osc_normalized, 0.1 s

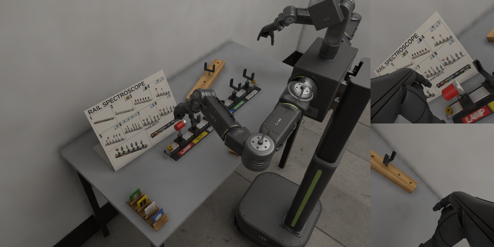R 440 -385 210, 0 0 -100, 100 0 0, 51, tips 13 -4 105, 12 83 106, 6 36 62, -8 34 55, -18 32 50. L 437 396 211, 1 1 -100, -100 -1 -1, 51, tips 13 4 105, 13 -83 106, 5 -37 62, -8 -33 56, -18 -33 50. Base. Camera -113 1138 1113, 42 -57 -71, -81 -59 -1

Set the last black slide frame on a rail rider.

[0.003, 0.007, 0.001, -0.003, 0.003, 0.000, -0.28, 0.000, 0.000, 0.000, 0.000, 0.000, 0.000, 0.000, 0.000, 0.000, 0.000, 0.000, 0.000, 0.000, 0.000, 0.000, 0.003, 0.007, -0.004, 0.000, 0.000, 0.000, -0.28, 0.000, 0.000, 0.000, 0.000, 0.000, 0.000, 0.000, 0.000, 0.000, 0.000, 0.000, 0.000, 0.000, 0.000, 0.000, 0.045, 0.053, 0.066]
